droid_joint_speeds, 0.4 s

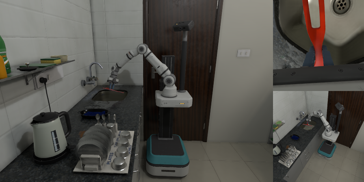R joints 104 37 93 31 48 21, 2 -603 919, 35 -18 -92, -51 79 -35, 18. Torso joints 468. Base. Camera 1716 -201 1419, -96 -7 -29, -7 100 -2

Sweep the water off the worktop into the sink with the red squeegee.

[-0.58, 0.13, -0.23, -0.55, 0.26, 1.24, 0.92, 0.000, 0.000, 0.000, 0.000]
